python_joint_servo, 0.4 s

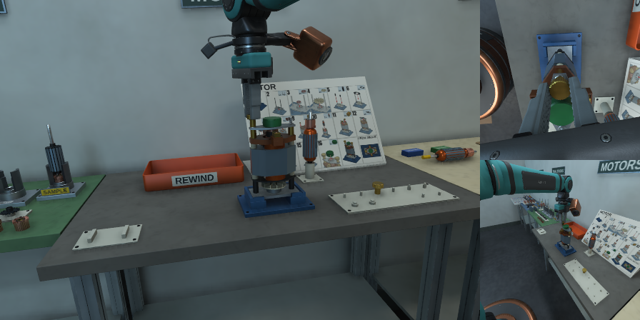R joints -4 4 91 0 85 102, 704 41 220, 0 0 -100, 99 -14 0, 23. Base. Camera 110 379 313, 86 -43 -28, -47 -88 -6
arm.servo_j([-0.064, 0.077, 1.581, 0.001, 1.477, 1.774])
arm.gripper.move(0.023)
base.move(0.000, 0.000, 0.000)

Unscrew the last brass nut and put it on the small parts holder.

arm.servo_j([-0.063, 0.078, 1.580, 0.003, 1.479, 1.160])
arm.gripper.move(0.000)
